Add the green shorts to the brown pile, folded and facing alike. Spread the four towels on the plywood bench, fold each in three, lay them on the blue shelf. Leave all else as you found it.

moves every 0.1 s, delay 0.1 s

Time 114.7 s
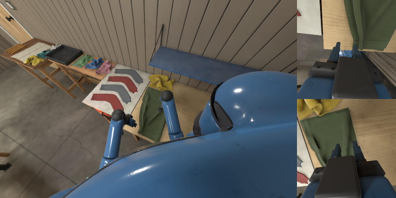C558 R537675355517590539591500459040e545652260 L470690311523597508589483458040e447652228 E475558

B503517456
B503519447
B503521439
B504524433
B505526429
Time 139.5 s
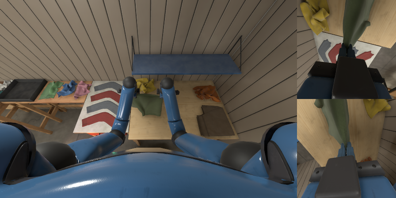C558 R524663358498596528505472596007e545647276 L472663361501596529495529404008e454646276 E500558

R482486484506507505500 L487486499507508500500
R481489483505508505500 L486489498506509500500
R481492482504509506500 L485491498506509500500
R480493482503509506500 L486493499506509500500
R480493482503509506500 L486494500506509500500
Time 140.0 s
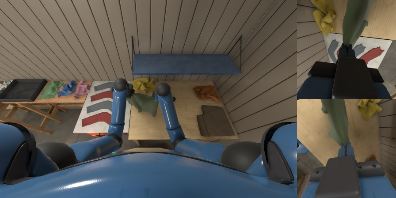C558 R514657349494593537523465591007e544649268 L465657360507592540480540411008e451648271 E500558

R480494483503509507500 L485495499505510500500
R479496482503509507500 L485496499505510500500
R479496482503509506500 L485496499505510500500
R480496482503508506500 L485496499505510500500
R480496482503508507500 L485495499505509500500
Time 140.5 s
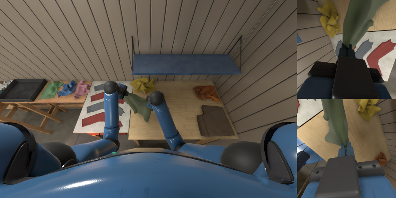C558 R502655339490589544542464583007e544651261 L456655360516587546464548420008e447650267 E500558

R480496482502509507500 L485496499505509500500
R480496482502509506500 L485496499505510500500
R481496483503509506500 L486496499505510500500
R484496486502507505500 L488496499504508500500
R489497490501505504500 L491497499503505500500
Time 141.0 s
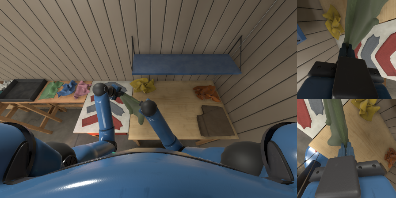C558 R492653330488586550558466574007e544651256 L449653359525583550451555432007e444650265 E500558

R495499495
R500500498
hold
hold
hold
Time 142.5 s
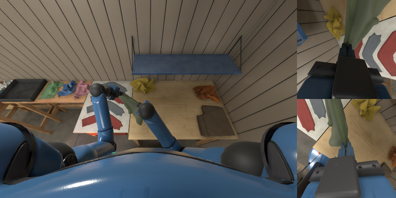C558 R490653329487586550561467572007e544651256 L448653359526583550450556434007e443650265 E500558

hold
hold
hold
hold
hold
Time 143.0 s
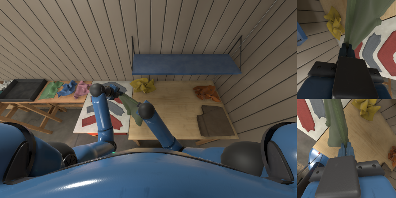C558 R490653329487586550561467572007e544651256 L448653359526583550450556434007e443650265 E500558

hold
hold
hold
hold
hold
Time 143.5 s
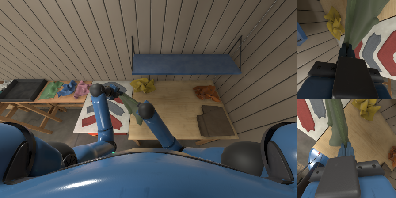C558 R490653329487586550561467572007e544651256 L448653359526583550450556434007e443650265 E500558

hold
hold
hold
hold
hold
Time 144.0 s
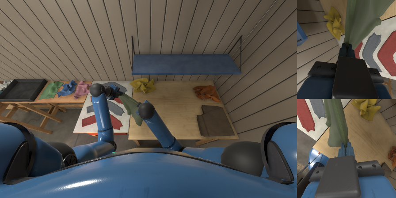C558 R490653329487586550561467572007e544651256 L448653359526583550450556434007e443650265 E500558

hold
hold
hold
hold
hold
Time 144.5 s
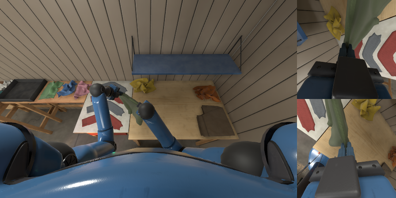C558 R490653329487586550561467572007e544651256 L448653359526583550450556434007e443650265 E500558

hold
hold
hold
hold
hold
B500499499
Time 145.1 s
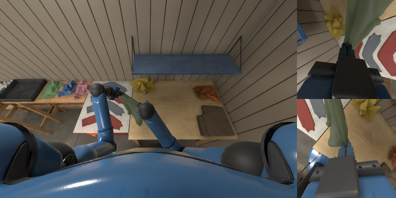C558 R490653329487586550561467572007e544651256 L448653359526583550450556434007e443650265 E500558

B500493496
B501481492
B501468487
B500458482
B500450478
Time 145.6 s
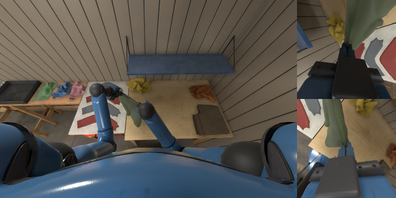C558 R491653329487586550561467572007e542651256 L448653359526582550450556434007e441650264 E500558

B501447476
B501448477
B500453479
B500461483
B500472487
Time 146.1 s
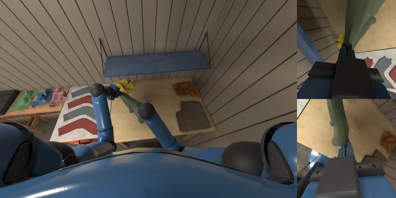C558 R490653329487586550561467572007e541651256 L447653359526583550449556434007e440650264 E500558

B501485493
B501496495
B500502490
B500503480
B501504469
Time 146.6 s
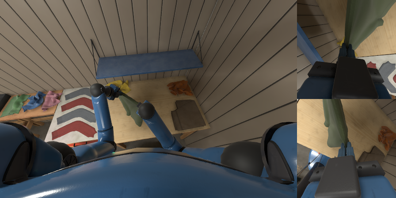C558 R491653329487586550561467572007e545651256 L448653359526582550450556434007e445650264 E500558

B502504458
B502505448
L502499501500500501500 B502506441
L499500501 B502507434
B503507429
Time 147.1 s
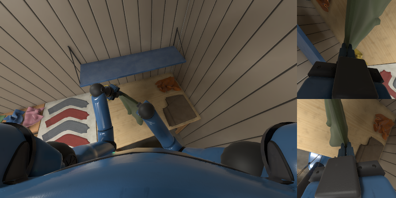C558 R490653329487586550561467572007e544651255 L448653359526583550449556434007e443650264 E500558

B503508426
B503508424
B503508422
B503508424
B502508427
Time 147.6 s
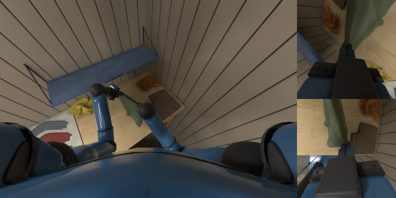C558 R490653329487586550561467572006e544651255 L448653359526583550449556434007e443650264 E500558

B502507431
B502506438
B502506445
B502505454
B502504463
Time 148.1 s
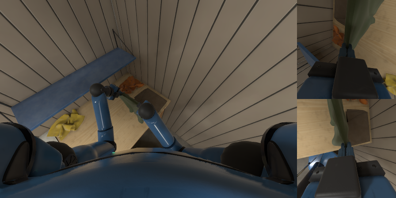C558 R490653329487586550561467572006e544651256 L448653359526583550449556434007e443650265 E500558

B501503473
B500502484
hold
hold
hold
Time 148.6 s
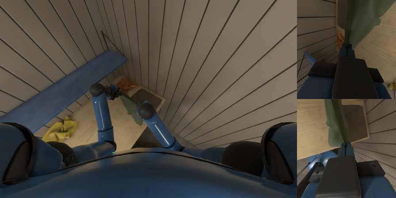C558 R490653329487586550561467572006e544651256 L448653359526583550449556434007e443650265 E500558

hold
R500500500 L500500500
hold
L500499500
hold
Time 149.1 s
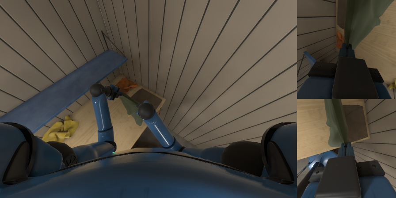C558 R490653328487586550561467572006e544651256 L448653359526583550449556434007e443650264 E500558

hold
R501499500
hold
hold
hold
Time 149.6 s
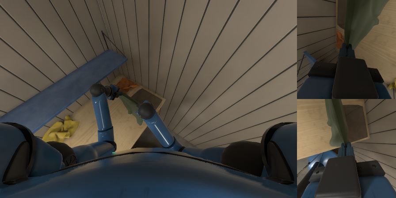C558 R490653329487586550560467572006e544651256 L448653359526583550450556434007e443650265 E500558

hold
hold
hold
hold
hold
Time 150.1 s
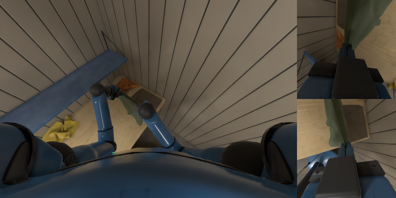C558 R490653329487586550560467572006e544651256 L448653359526583550450556434007e443650265 E500558

hold
hold
hold
hold
hold
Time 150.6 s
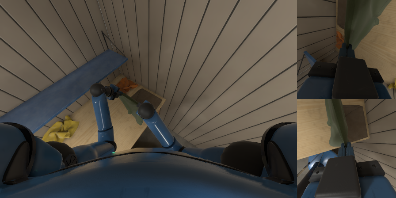C558 R490653329487586550560467572006e544651256 L448653359526583550450556434007e443650265 E500558

hold
hold
hold
hold
hold
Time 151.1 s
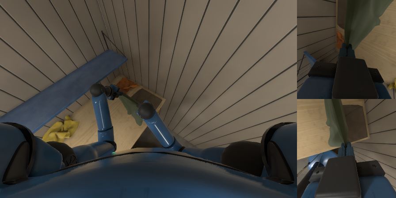C558 R490653329487586550560467572006e544651256 L448653359526583550450556434007e443650265 E500558

hold
hold
hold
hold
hold
hold
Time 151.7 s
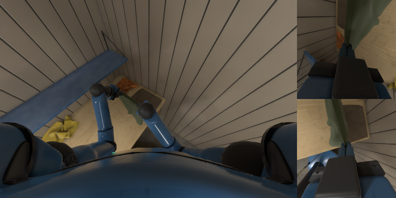C558 R490653329487586550560467572006e544651256 L448653359526583550450556434007e443650265 E500558

hold
hold
hold
hold
hold
hold
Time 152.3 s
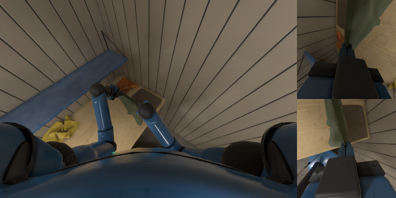C558 R490653329487586550560467572006e544651256 L448653359526583550450556434007e443650265 E500558

hold
hold
hold
hold
R501503500 L500503500
R501508500 L500508500
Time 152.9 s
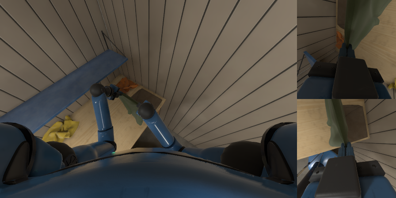C558 R490653329487586550560467572006e544651255 L448653359526583550450556434007e443650264 E500558

R501513500500500501500 L500513501
R500516501 L500516502499500501500
R501518502499500500500 L500518501
R502518503499500500500 L500518502
R502518503 L501518503500499500500
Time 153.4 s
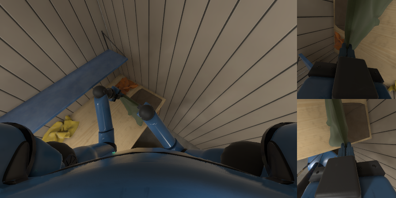C558 R490662330487586549560468573006e548652253 L448662360525584549449554433007e444651261 E500558

R502518503 L502518503
R503518504499500500500 L503518504500500501500
R504517505 L504517505
R506516506499500499500 L505516507499500500500
R507515508 L505515508
